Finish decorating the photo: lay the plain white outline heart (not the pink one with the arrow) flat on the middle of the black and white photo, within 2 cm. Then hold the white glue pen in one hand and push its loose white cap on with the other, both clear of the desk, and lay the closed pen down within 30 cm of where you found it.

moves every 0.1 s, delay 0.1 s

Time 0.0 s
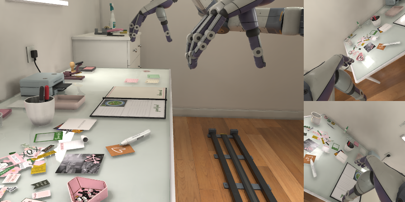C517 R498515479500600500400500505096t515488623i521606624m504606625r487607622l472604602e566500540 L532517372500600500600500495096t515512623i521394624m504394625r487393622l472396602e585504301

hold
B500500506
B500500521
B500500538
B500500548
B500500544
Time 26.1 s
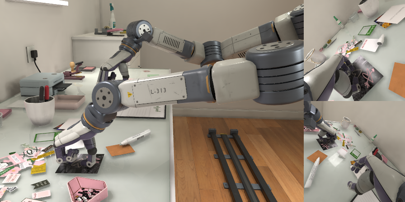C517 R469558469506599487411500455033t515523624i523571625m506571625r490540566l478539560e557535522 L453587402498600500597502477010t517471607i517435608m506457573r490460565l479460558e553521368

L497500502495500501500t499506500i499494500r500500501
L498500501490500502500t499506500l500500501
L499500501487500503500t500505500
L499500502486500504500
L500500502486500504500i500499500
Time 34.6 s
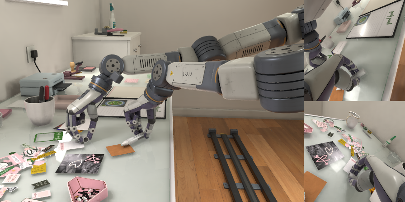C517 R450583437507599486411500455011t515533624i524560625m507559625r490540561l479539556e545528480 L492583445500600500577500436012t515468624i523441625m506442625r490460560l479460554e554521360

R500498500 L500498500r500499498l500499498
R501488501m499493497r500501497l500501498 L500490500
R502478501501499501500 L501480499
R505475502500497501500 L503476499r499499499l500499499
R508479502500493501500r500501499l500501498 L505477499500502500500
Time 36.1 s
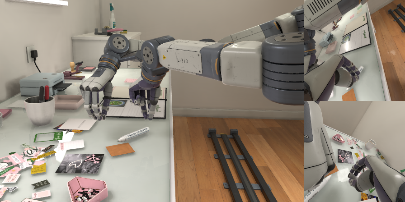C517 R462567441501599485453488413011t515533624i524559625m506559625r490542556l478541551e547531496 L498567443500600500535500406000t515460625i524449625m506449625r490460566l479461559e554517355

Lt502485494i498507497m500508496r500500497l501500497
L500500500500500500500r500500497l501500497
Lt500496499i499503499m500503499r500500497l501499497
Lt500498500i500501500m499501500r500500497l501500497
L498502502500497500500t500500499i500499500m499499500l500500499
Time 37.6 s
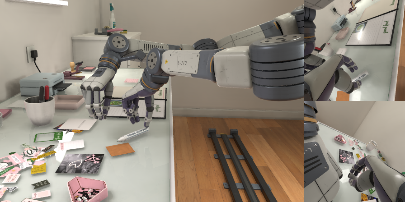C517 R462567441502599486454488412011t515533624i524559625m506559625r490542556l478541551e547531496 L490575450500600500572500430033t515477625i524429625m506429625r490460566l479461560e552518364

hold
hold
L501505500
L501510500e500501501
L501514499500499500500
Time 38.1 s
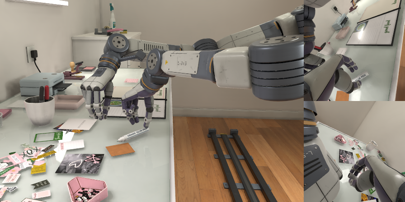C517 R462567441502599486454488412011t515533624i524559625m506559625r490542556l478541551e547531496 L491576451500600500572500431033t515477625i524429625m506429625r490460566l479461560e552518365

L500513500
L501513500
L500511500
L500508500
hold
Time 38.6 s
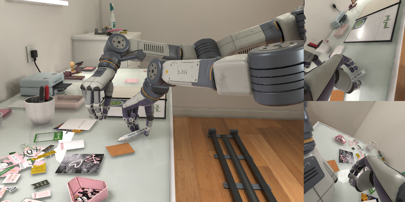C517 R462567441502599486454488412011t515533624i524559625m506559625r490542556l478541551e547531496 L491583450500600500573500432033t515477625i524429625m506429625r490460566l479461560e553521365

hold
Lt500494500i500504500m500505500
hold
Lt500494500i500505500m500505500
Lt500494500i500505500m500505500
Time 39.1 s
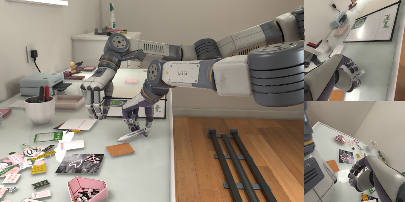C517 R462567441502599486454488412011t515533624i524559625m506559625r490542556l478541551e547531496 L491583450500600500573500432025t515473625i524433625m506433625r490460566l479461560e553521365

Rt503515495r500501500 Lt500495500m500505500
Lt500494500i500505500m500505500
Lt500494500i500505500m500505500
Lt500496499i500505500m500506500
Lt500496499i500501500m500502499
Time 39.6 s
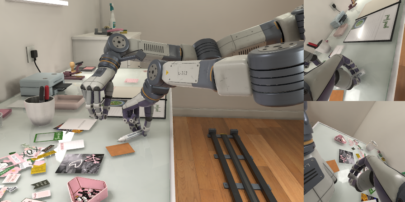C517 R463567441502599486454488412011t516533624i524560625m506558625r490543556l478541551e547531496 L491583451500600500573500432014t515469625i524439626m506439626r490460566l479461560e553521365

Lt501489497i499503499m500504498r500499499l500500499
Lt501482494i499505497m500506496r500500497l501500497
Lt502479493i499508497m499508496
Lt501481493r500500497
Lt501482494m499509496r500500497l501500498
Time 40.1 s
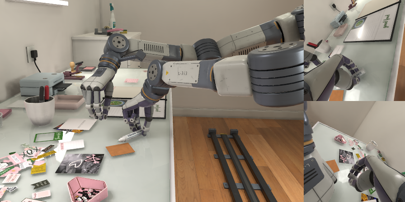C517 R462567441502599486454488412011t516533624i524560625m506558625r490543556l478541551e547531496 L491583451500600500573500432012t516466625i524439625m506440625r490460563l479461557e553521365

Li498509497r500500497l500500498
Lr500500497l500500498
Lr500500497l500500498
hold
L500495500r500499498l500499498
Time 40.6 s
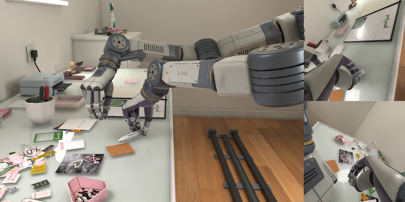C517 R462567441502599486454488412011t516533624i524560625m506558625r490543556l478541551e547531496 L491583451500600500573500432012t515466625i523439625m506440625r490460559l479461554e553521365

L500486500
L501478499
L503476497r499499499l500499499
L504479496500505500500
L505484496500512500500
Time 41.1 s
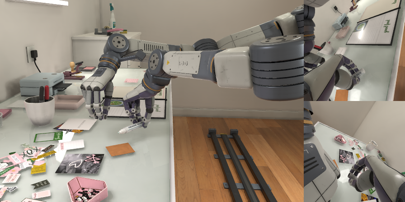C517 R462567441502599486454488412011t516533624i524560625m506558625r490543556l478541551e547531496 L492575450500600500573500431012t515466625i523439625m506440625r490459557l478459552e552518364

L506488496500519500500r500498499l500499499
L507490495500521500500
R503499501500497501500 L508490493500521500500
R507497502499491502500 L509491493500521500500
R510495503499487503500t501515495m500495498 L509491493500521500500e501498494
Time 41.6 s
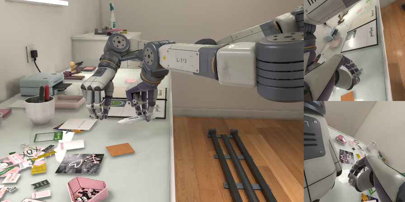C517 R463567441501599486456488411011t516533624i524560625m506558625r490543556l478541551e547531496 L495569447500600500547500412012t515466625i523439625m506440625r490457556l478458551e553517359

R511495504499485503500 L509492493500520500500
R511495504499484503500 L509491493499521500500
R510494504499485503500 L510492493500521499500
R510494503499485503500 L509491493500521499500
R511495503499485503500 L510492493500521500500
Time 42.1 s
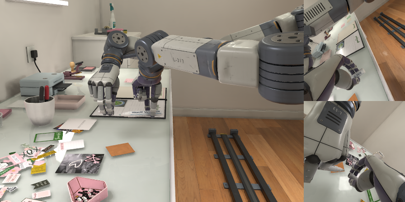C517 R468564443499599484481484403011t515533624i524560625m507559625r490543556l478541551e547531497 L500565444500600500513500401012t515466624i523439625m506440625r490457556l478458551e553517358

R509496502499488502500 L507493495500517500500
R505498502499494501500 L504496498
L501499499
hold
hold
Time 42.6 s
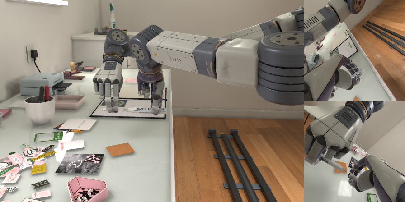C517 R471563444499598482494482402011t515533624i524560625m507559625r490543556l478541551e547530498 L502563442500600500495500400012t515466624i523439625m506440625r490457556l478458551e553517359

R504499498500501499500
R508499498500503498500
R511500498500503498500
R512500499500502499500
R513500499 Lt500483494
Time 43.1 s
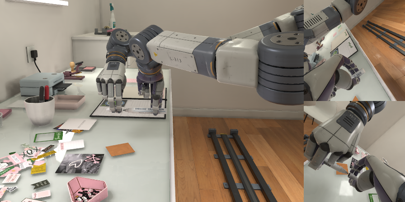C517 R474562443500598483491483402011t515533624i524560625m507559625r490543556l478541551e548533500 L502563442500600500495500400012t515466624i523439625m506440625r490457556l478458551e553517359

R512500499
R510500499
R508500499
R507500500
R507500500t504515495m499493497
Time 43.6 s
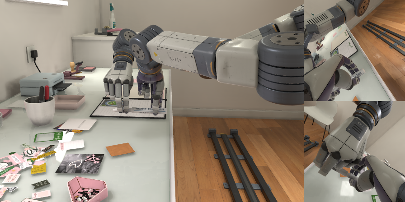C517 R479562443500598483491483402011t514533624i524559625m507559625r490543556l478541551e551537504 L502563442500600500495500400012t515466624i523440625m506440625r490457556l478458551e553517359

hold
hold
hold
R502500500t503518494i498490497m500493497 Lt501480493i499511496m500511495
R503500500t504525490i498487495m499490495 Lt502473489i498514495m500514493
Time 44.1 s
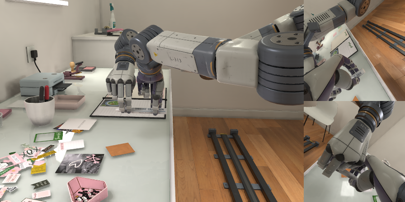C517 R481562443500598483491483402011t516533624i524559625m506558625r490543556l478541551e552539505 L502563442500600500495500400012t515466624i523440625m506440625r490457556l478458551e553517359

R505500500i498486495m499489495 Lt502472489
R505500499t504526489i498485494m499488494
R506500499
R506501500
R507501500 Li498515494
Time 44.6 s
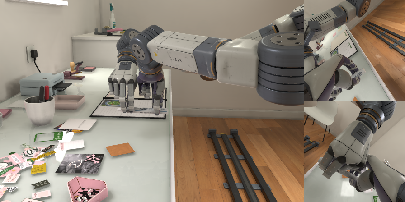C517 R483562443500598482491483402010t513534624i524559625m505559625r490543556l478541551e553540506 L503563442500600500495500400011t517466625i524440625m508440625r490457556l478458551e553517359

R507501500
Rt507526489
hold
R500501499
R496501499
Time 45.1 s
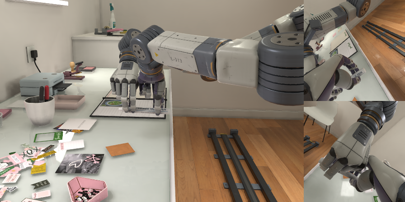C517 R484562443500598482490482402010t513534624i524559625m505559625r490543556l478541551e554541507 L503563442501600500494500400011t518466625i525440625m508440625r490457556l478458551e553517359

R494501499
R494501500
R495500500
R496500500
R497500500
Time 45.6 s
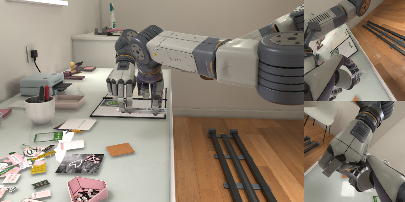C517 R481562443501598483491483402010t516533624i524559625m505558625r490543556l478541551e552539505 L502563442500600500495500400011t516466625i525440625m508440625r490457556l478458551e553517359

hold
L502500501500501500500
hold
hold
R500499500t504523491m500490495 Lt501475490i497512496m498513495
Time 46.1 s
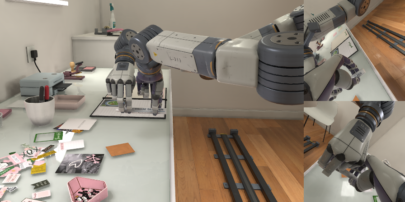C517 R481562443501598483491483402010t516533624i525559625m505558625r490543556l478541551e552539505 L502562442499600500495500400011t516466625i525440625m508440625r490457556l478458551e553517359

R501499500t503517494i497490496m500493497 Lt501477491i497511496m498512495
R501500500t501506498i499496499m500498499 Lt501478492i498510496m498511495
Rt500499500i500501500m500501500 Lt500480492m499510495
R500500500t500497500i501503500m500503500 Lt501480493i499510497
Rt500496500i500505500m500505500 Lt500481493i498509497
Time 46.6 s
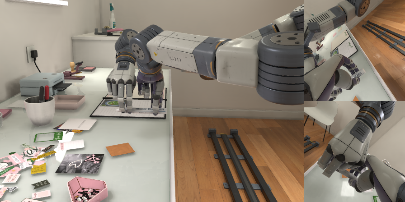C517 R481562443501598483491483402013t516531624i524560625m505559625r490543556l478541551e552539505 L502562442500600500494500400012t515467625i524440625m507440625r490457556l478458551e553517359

Rt500492500i500509500m500510500r500498503l500500503 Lm499509496
Rm501508500r500497504l500499503
Rt500497500r500499505l501498506 Lt501481494
Ri499501500r500500503l500499504 Lt501482494
Rt499501500r500500502 Li499508497
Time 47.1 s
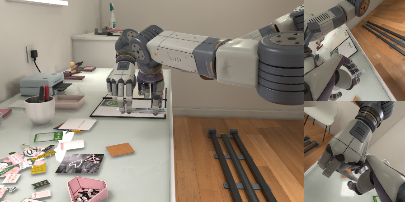C517 R481562443501598483491483402030t516524624i524570625m506569625r490541561l478540556e552539505 L502563442500600500494500400012t515467625i523440625m506440625r490457556l478458551e553517359

Rr500500502l500500502
Rr500500502
Rr500500502
Rr500500502l501500501
R499495502r500500502
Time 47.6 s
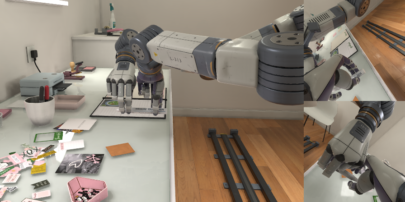C517 R481562443501598483491483402029t515525624i523569625m506569625r490541564l478540558e552539505 L502563442500600500494500400012t515467625i523440625m506440625r490457556l478458551e553517359

R496485504
R495478512l500500501
R497477521
R501479534r500499501 L498504502500498500500
R506482545e507493529 L495511505500495500500
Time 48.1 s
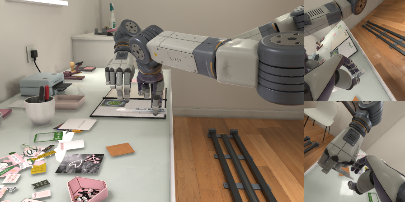C517 R480554449500598483491483402029t515525624i523569625m506569625r490541566l478539560e551535507 L502563442500600500495500400012t515467625i523440625m506440625r490457556l478458551e553517359

R508485552e510494533 L493519509499492500500
R509486555e512494534 L491524511499490500500
R510487553 L491524512500490500500
R509487550 L493522508500492501500
R508489543 L496521505500495501500
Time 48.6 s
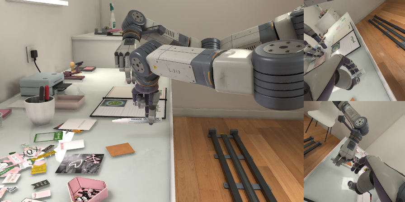C517 R484547474500598482491482402029t515525624i523569625m506569625r490540566l478539560e555532522 L498572447500600500509500400012t515467625i523440625m506440625r490457556l478458551e553521363

R506491534 L498520502
R504495522 L498518501e501506505
L499515500
L500511500
L501508500
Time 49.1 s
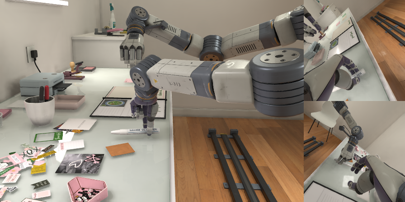C517 R486544487500598482491482402029t515525624i523569625m506569625r490540566l478539560e559530529 L497581447500600499512500401012t515467625i523440625m506440625r490457556l478458551e554525365

L500505500
hold
hold
hold
Lt501491497i500504499m500505498
